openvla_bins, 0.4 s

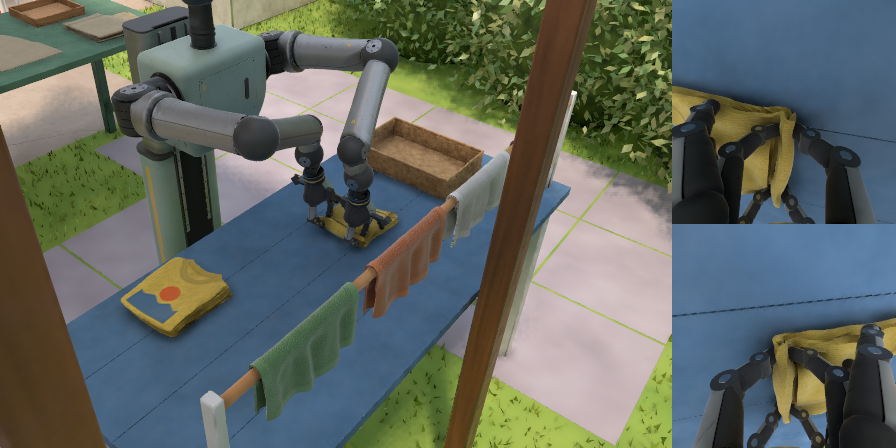R -34 -10 1825, 16 75 64, 60 -59 54, 5, tips 0 -13 144, 23 89 140, 0 10 144, -23 78 145. L 65 41 1764, 3 69 72, -61 59 -53, 6, tips 0 15 144, 23 -78 145, 0 -8 143, -23 -89 140. Base. Camera 1908, 3 -79 -61

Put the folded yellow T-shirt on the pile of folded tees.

129 124 126 128 128 128 0 128 128 128 128 128 128 128 129 128 128 128 128 129 123 126 128 128 128 0 128 128 128 128 128 128 128 128 128 128 128 128 128 128 128
